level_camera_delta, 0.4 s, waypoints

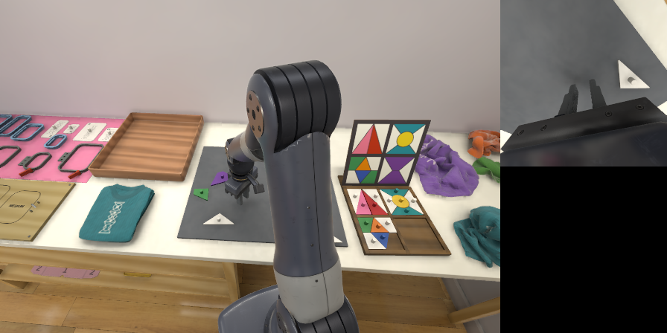R -25 635 452, 1 100 0, -59 1 -81, 25. Base. Camera 690, 0 73 69, 100 0 0

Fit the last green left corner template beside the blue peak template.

R345503552500444500500 B500500500
